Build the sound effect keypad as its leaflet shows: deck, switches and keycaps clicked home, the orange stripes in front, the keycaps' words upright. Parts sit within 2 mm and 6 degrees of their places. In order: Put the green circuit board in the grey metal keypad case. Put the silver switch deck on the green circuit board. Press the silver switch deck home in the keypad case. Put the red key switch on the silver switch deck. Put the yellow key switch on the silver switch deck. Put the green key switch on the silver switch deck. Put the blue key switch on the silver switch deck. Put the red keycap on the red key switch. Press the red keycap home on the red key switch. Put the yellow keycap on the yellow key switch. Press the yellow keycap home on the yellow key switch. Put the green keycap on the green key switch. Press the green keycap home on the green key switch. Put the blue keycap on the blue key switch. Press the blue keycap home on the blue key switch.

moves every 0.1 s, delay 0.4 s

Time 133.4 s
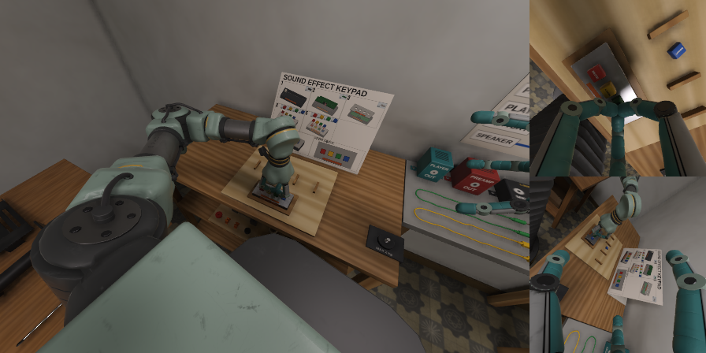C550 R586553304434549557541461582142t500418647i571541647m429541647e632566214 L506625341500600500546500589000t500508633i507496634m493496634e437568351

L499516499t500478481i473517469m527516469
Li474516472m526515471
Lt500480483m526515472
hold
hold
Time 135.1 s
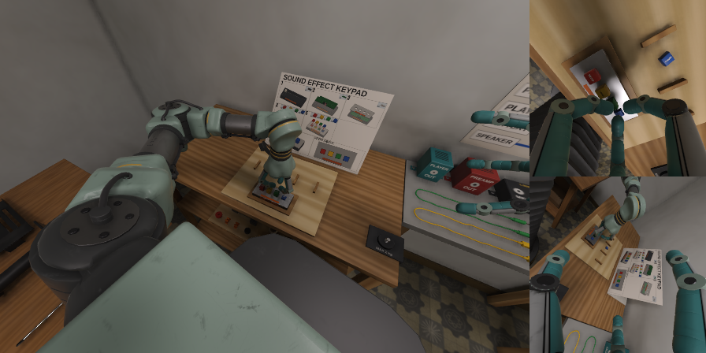C550 R586553304434549557541460582142t500418647i571541647m429541647e632565214 L508622346500600500540500592018t500518633i514492632m485491632e438566352

L503509514
hold
hold
L500499499
hold
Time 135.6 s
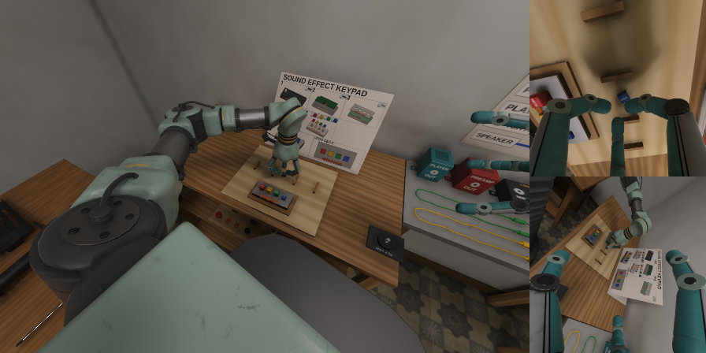C550 R586553304434549557541461582142t500418647i571541647m429541647e631565214 L514628367499600500515500599022t500519633i516491632m484491633e445568353

L500500499
L500503498500502500500
L501507497500504499500
L501510498
L501511498
L500509499
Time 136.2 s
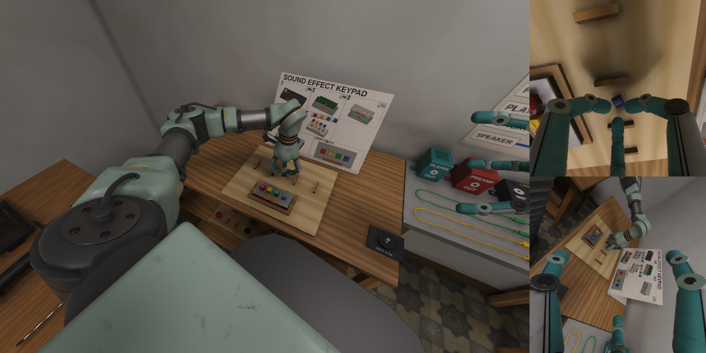C550 R586553304434549557541461582142t500418647i571541647m429541647e632566214 L514629369500600501513499599022t500519633i516491632m484491633e446569353

L500506499t500495500i497502500m504502500
L499502500t500494500i496502500
Li496502500m505503500
Lt500501500i500501500m505503500
Lt500499499i497502498m503502498
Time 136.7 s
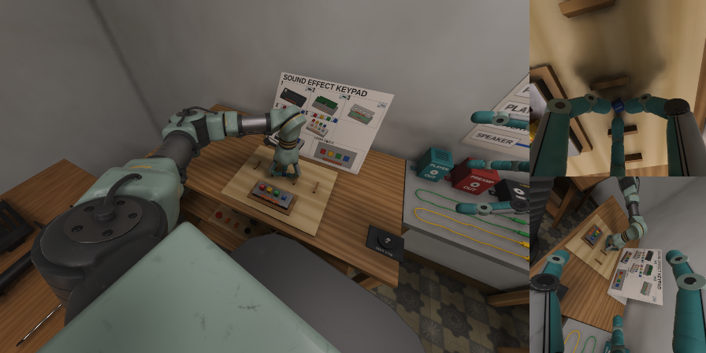C550 R586553304434549557541461582142t500418647i571541647m429541647e632566214 L515634368500600500517500599022t500519633i516491632m484491633e446572352

L499500499t500496497i494503496m505503495
Lt500496498i495502497m503502497
L499497499m503502497
L500493499t500497498m504502497
L500488499
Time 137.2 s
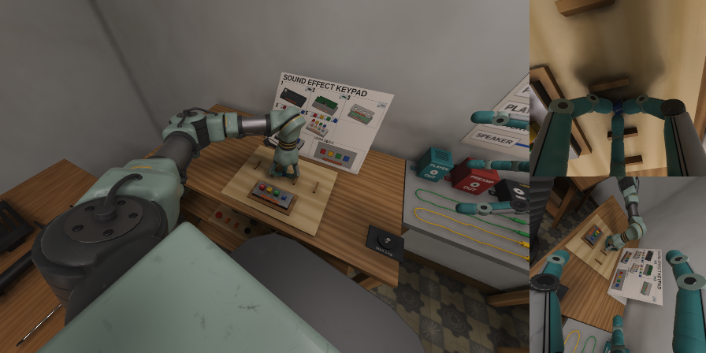C550 R586553304434549557541460582142t500418647i571541647m429541647e632566214 L515634368500600501516499599015t500516633i515492633m488493634e446572352

L500485499500501500500
L499485497500505500500
L499488493500511500500
L498489486500522500500
L498490480500533501500
